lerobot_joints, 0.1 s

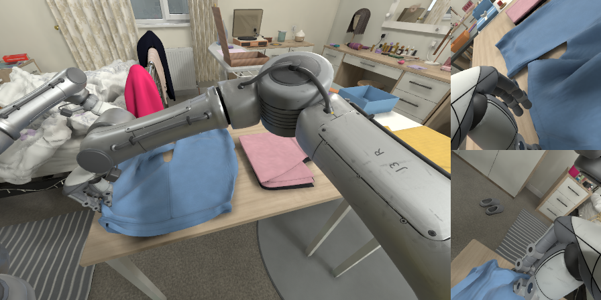R joints 111 -2 -83 89 108 -37 -7, 341 382 848, 0 0 -100, -42 91 0, 0, tips 16 36 134, 27 49 134, 6 52 136, -11 51 132. L joints 49 74 -33 74 109 -79 -59, 656 528 832, 5 4 -100, -42 91 2, 51, tips 13 -18 134, 25 -87 136, 6 -85 135, -11 -85 131. Torso joints 550. Base. Camera 139 18 1258, 75 12 -65, 16 -99 0
{"right_j1.pos": 110.7, "right_j2.pos": -2.0, "right_j3.pos": -83.0, "right_j4.pos": 89.0, "right_j5.pos": 107.8, "right_j6.pos": -37.1, "right_j7.pos": -7.0, "right_grip.pos": 0, "right_thumb_x.pos": 16.2, "right_thumb_y.pos": 36.2, "right_thumb_z.pos": 133.7, "right_index_x.pos": 27.2, "right_index_y.pos": 49.1, "right_index_z.pos": 134.0, "right_middle_x.pos": 6.1, "right_middle_y.pos": 51.8, "right_middle_z.pos": 135.5, "right_ring_x.pos": -11.5, "right_ring_y.pos": 51.2, "right_ring_z.pos": 131.8, "left_j1.pos": 48.7, "left_j2.pos": 74.1, "left_j3.pos": -33.0, "left_j4.pos": 74.2, "left_j5.pos": 109.5, "left_j6.pos": -78.9, "left_j7.pos": -59.4, "left_grip.pos": 49, "left_thumb_x.pos": 13.3, "left_thumb_y.pos": -18.5, "left_thumb_z.pos": 134.0, "left_index_x.pos": 25.1, "left_index_y.pos": -86.8, "left_index_z.pos": 135.7, "left_middle_x.pos": 6.5, "left_middle_y.pos": -84.6, "left_middle_z.pos": 135.4, "left_ring_x.pos": -11.3, "left_ring_y.pos": -85.3, "left_ring_z.pos": 131.5, "t1.pos": 550.0, "forward.pos": 0.0, "left.pos": 0.0, "turn_left.pos": 0.0}

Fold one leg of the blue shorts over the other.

{"right_j1.pos": 110.7, "right_j2.pos": -1.9, "right_j3.pos": -83.0, "right_j4.pos": 89.1, "right_j5.pos": 107.8, "right_j6.pos": -37.1, "right_j7.pos": -6.9, "right_grip.pos": 0, "right_thumb_x.pos": 18.0, "right_thumb_y.pos": 56.8, "right_thumb_z.pos": 126.1, "right_index_x.pos": 21.7, "right_index_y.pos": 39.7, "right_index_z.pos": 129.5, "right_middle_x.pos": 5.5, "right_middle_y.pos": 45.0, "right_middle_z.pos": 132.2, "right_ring_x.pos": -11.5, "right_ring_y.pos": 50.9, "right_ring_z.pos": 131.7, "left_j1.pos": 47.2, "left_j2.pos": 75.4, "left_j3.pos": -30.9, "left_j4.pos": 71.3, "left_j5.pos": 112.5, "left_j6.pos": -80.8, "left_j7.pos": -62.9, "left_grip.pos": 52, "left_thumb_x.pos": 12.7, "left_thumb_y.pos": -15.7, "left_thumb_z.pos": 133.7, "left_index_x.pos": 24.9, "left_index_y.pos": -85.4, "left_index_z.pos": 135.7, "left_middle_x.pos": 6.5, "left_middle_y.pos": -85.6, "left_middle_z.pos": 135.4, "left_ring_x.pos": -11.3, "left_ring_y.pos": -86.7, "left_ring_z.pos": 131.5, "t1.pos": 550.1, "forward.pos": 0.0, "left.pos": 0.0, "turn_left.pos": 0.0}
